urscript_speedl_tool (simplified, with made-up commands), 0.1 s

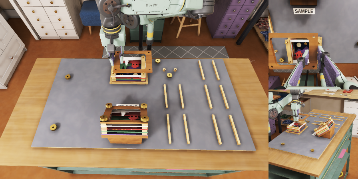R -82 504 465, 0 100 -1, -100 0 2, 24. Base. Camera 1508, -2 85 53, 100 2 0

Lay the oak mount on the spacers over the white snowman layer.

speedl(in_tool([-0.089, 0.064, 0.094, 0.00, 0.00, 0.00]), a=5)
rq_move(215)
set_base([0.000, 0.000, 0.00])
